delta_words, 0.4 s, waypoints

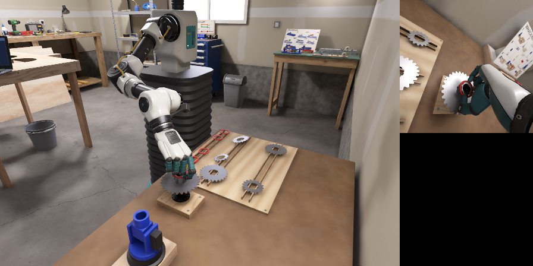R -59 416 560, -4 100 -6, 66 -2 -75, 23, tips 17 20 106, 16 73 107, 6 44 66, -10 41 59, -21 40 53. Base. Camera 1300, 0 44 90, 100 0 0

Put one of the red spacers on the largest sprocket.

R down 6 away 1 tipaway 1 tipright 1 close 15t500502499i501495499m500500500r500500500l500500500 B500500500
